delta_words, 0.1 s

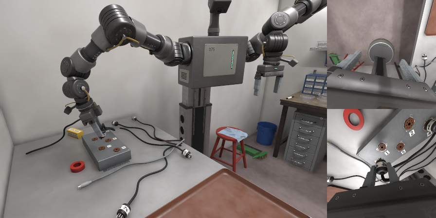R -284 334 694, 27 95 16, -17 -12 98, 30. L 469 194 785, 0 100 0, -94 0 -34, 110. Base. Camera 1283, -1 32 95, 100 2 0

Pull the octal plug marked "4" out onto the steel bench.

R right 27 up 16 near 24 tipaway 3 cw 4 tipleft 15 close 30 L right 0 tipaway 0 B500500500
